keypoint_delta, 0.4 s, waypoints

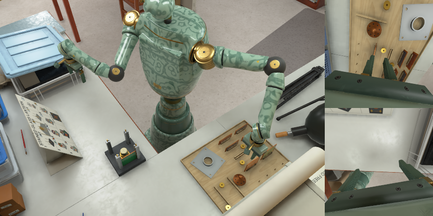R -530 1101 1162, 0 100 0, -77 0 64, 110. L 408 1200 679, 0 100 1, -56 -1 83, 26. Base. Camera 2142, -2 77 64, 100 2 0

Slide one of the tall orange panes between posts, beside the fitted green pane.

R499500500 L524519500502500498502500498 B500500499
